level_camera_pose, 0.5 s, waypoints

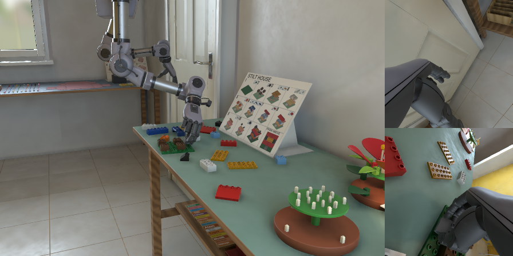R -13 394 1293, -34 94 -5, 27 4 -96, 25, tips 16 26 124, 22 67 125, 5 66 125, -12 43 56, -28 40 51. L -169 277 2027, -50 85 19, -87 -48 -15, 96, tips 15 12 123, 26 -105 124, 5 -106 125, -16 -106 122, -39 -101 104. Base. Camera 428, 0 26 97, 100 0 0
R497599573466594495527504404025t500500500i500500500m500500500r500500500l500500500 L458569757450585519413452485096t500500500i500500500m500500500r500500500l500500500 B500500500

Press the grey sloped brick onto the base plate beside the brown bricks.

R496600572466594495527504404011t504536485i499482494m500482492 Ll500499499
